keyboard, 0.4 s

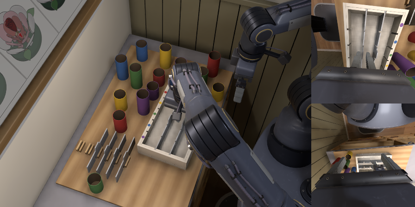R 237 922 722, 0 100 0, -34 0 -94, 110. L 73 1092 708, 0 100 1, -92 0 39, 17. Base. Camera 1183, -1 82 58, 100 1 0

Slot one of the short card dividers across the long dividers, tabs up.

L> a54 r3 s33 q1
